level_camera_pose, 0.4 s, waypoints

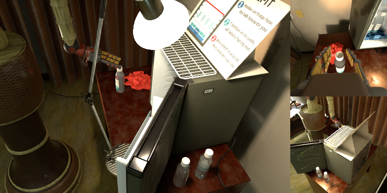R -130 806 1126, 84 50 19, 22 0 -97, 56. Base. Camera 1780, 3 69 72, 100 -5 0
R467701532584550519522500403056 B500500500

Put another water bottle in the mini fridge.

R471708532584550519522500402056
